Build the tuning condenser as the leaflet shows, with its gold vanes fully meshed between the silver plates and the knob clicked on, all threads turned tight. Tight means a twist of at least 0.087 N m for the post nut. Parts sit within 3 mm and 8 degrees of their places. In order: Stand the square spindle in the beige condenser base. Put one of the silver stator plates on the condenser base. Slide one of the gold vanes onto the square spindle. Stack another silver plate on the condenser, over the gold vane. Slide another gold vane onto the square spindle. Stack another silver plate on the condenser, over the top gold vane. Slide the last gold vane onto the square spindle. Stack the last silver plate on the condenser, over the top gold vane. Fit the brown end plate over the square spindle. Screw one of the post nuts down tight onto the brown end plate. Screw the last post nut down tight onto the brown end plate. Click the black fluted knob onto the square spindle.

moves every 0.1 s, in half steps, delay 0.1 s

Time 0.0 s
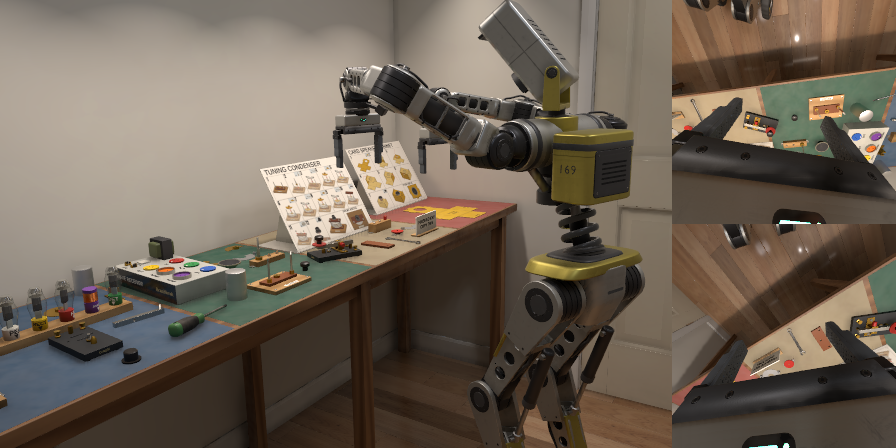C512 R577558711500600500415500448110e646519728 L515543648500600500414500449110e531496578

hold
R500506500 L500506500
R500520500e500518500 L500520500e500518500
R500536500e500536500 L500536500e500536500
R500548500e500546500 L500548500e500546500
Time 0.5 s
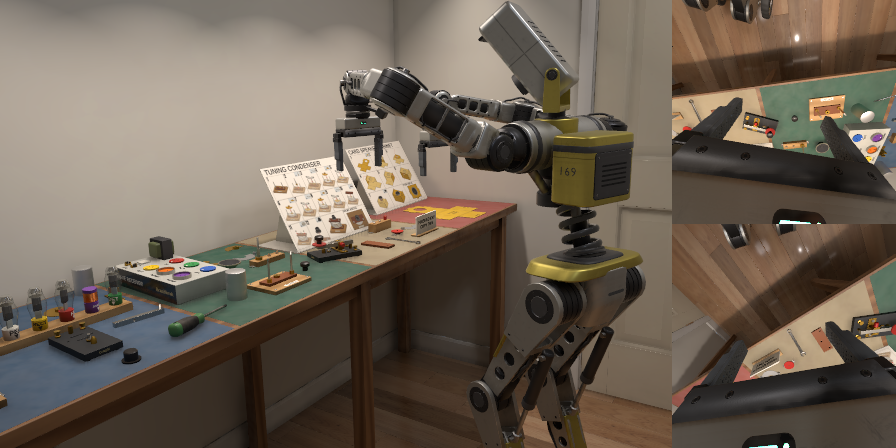C512 R577562711500600500415500448110e646520728 L515547648500600500414500449110e531497578

R500548500e500546500 L500548500e500546500
R500544500e500544500 L500542500e500544500
R500530500e499536498 L500530500e501536502
hold
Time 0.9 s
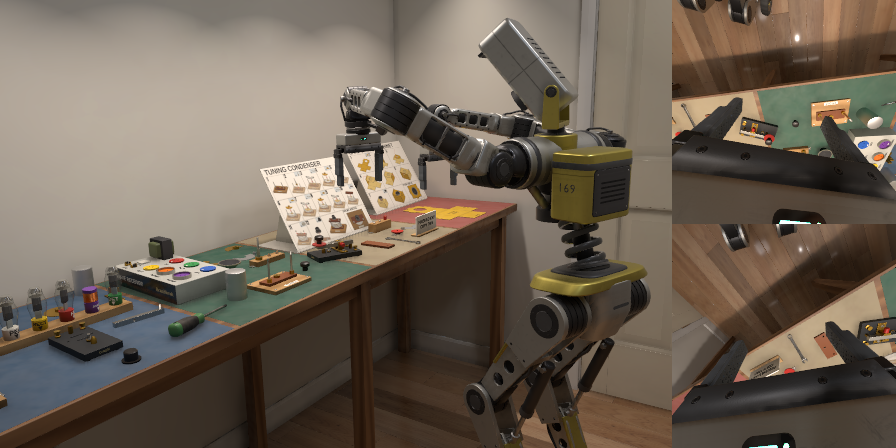C512 R577571711500600500415500448110e646530728 L515556648500600500414500449110e531507578

hold
hold
hold
hold
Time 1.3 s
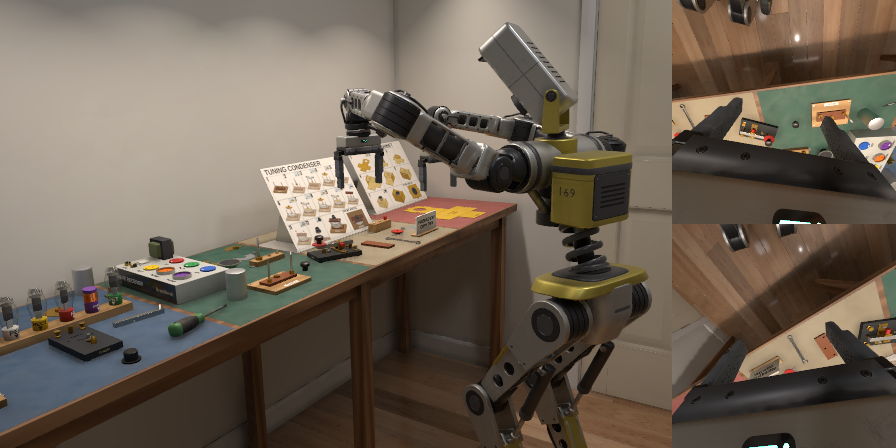C512 R577572711500600500415500448110e646532728 L515557648500600500414500449110e531509578

hold
L499502498
L495502494500498500500
L491504486500496500500
L489508481501494502500e505510482
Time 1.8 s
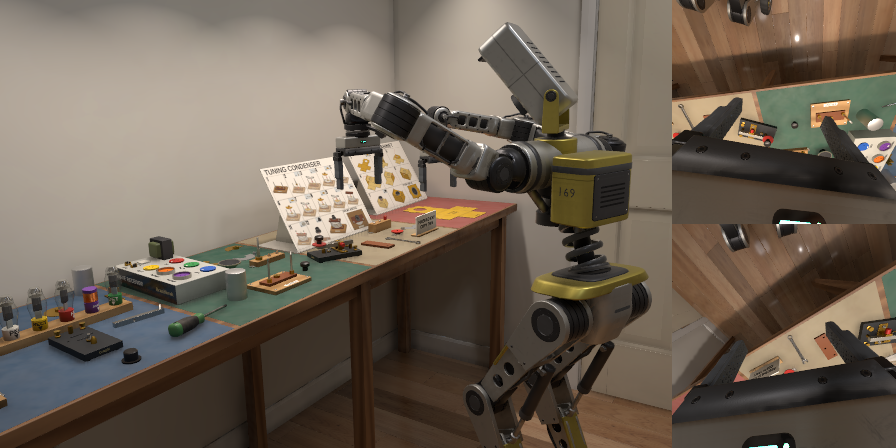C512 R577572711500600500415500448110e646532728 L514557647500600500415500448110e531510577

L486512475501494502500e505512478
L484516470500494500500e504518474
L485520467502492499500e503524472
L486526465502492499500e504530470
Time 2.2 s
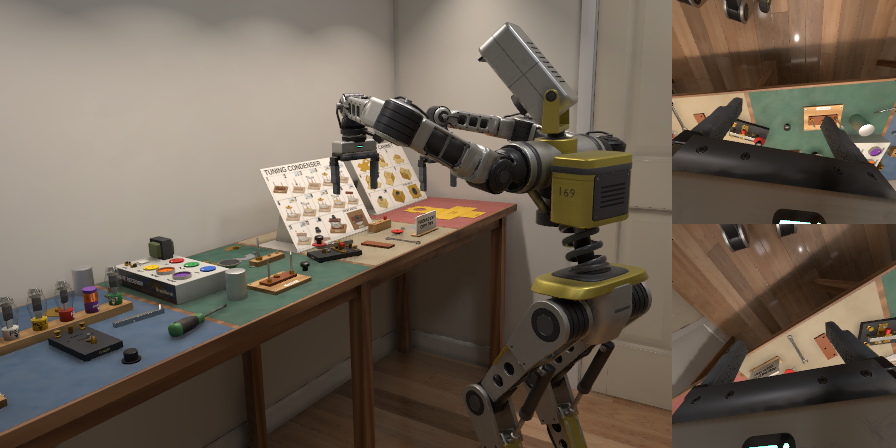C512 R577572711500600500415500448110e646532728 L511560641499600501417500444110e532513573

L487530466501492497500
L488534470501494497500e500536476
L492538473501496497500e500540476
L496542478e497544479
